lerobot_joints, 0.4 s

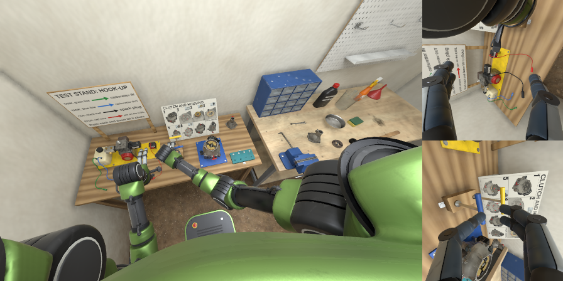R joints -45 21 69 -12 -81 46, 589 135 1028, 82 -3 -58, 58 2 82, 24, tips 0 -21 145, 12 20 147, -12 20 147. L joints 4 -18 136 0 -108 0, 447 248 1147, 76 5 -64, -64 -5 -76, 126, tips 0 75 145, 12 -74 147, -12 -74 147. Torso joints 842. Base. Head -12 58. Camera 100 -13 1834, 52 -11 -85, -21 -98 0
{"right_j1.pos": -44.8, "right_j2.pos": 21.4, "right_j3.pos": 69.2, "right_j4.pos": -11.9, "right_j5.pos": -81.5, "right_j6.pos": 46.3, "right_grip.pos": 19, "right_thumb_x.pos": 0.0, "right_thumb_y.pos": -20.8, "right_thumb_z.pos": 145.4, "right_index_x.pos": 11.5, "right_index_y.pos": 19.9, "right_index_z.pos": 146.7, "right_middle_x.pos": -11.5, "right_middle_y.pos": 19.8, "right_middle_z.pos": 146.8, "left_j1.pos": 4.3, "left_j2.pos": -17.8, "left_j3.pos": 136.2, "left_j4.pos": 0.1, "left_j5.pos": -108.4, "left_j6.pos": -0.3, "left_grip.pos": 100, "left_thumb_x.pos": 0.0, "left_thumb_y.pos": 75.2, "left_thumb_z.pos": 145.4, "left_index_x.pos": 11.5, "left_index_y.pos": -74.1, "left_index_z.pos": 146.5, "left_middle_x.pos": -11.5, "left_middle_y.pos": -74.1, "left_middle_z.pos": 146.5, "t1.pos": 842.3, "forward.pos": 0.0, "left.pos": 0.0, "turn_left.pos": 0.0, "pan.pos": -11.9, "tilt.pos": 58.1}

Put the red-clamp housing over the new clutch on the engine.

{"right_j1.pos": -44.3, "right_j2.pos": 21.4, "right_j3.pos": 69.1, "right_j4.pos": -11.6, "right_j5.pos": -81.2, "right_j6.pos": 45.9, "right_grip.pos": 19, "right_thumb_x.pos": 0.0, "right_thumb_y.pos": -20.8, "right_thumb_z.pos": 145.3, "right_index_x.pos": 11.5, "right_index_y.pos": 20.4, "right_index_z.pos": 146.7, "right_middle_x.pos": -11.5, "right_middle_y.pos": 19.5, "right_middle_z.pos": 146.7, "left_j1.pos": 3.3, "left_j2.pos": -17.2, "left_j3.pos": 135.8, "left_j4.pos": -0.3, "left_j5.pos": -108.7, "left_j6.pos": 0.5, "left_grip.pos": 100, "left_thumb_x.pos": 0.0, "left_thumb_y.pos": 75.2, "left_thumb_z.pos": 145.4, "left_index_x.pos": 11.5, "left_index_y.pos": -74.1, "left_index_z.pos": 146.5, "left_middle_x.pos": -11.5, "left_middle_y.pos": -74.1, "left_middle_z.pos": 146.5, "t1.pos": 842.3, "forward.pos": 10.0, "left.pos": -9.9, "turn_left.pos": 0.0, "pan.pos": -11.9, "tilt.pos": 58.1}
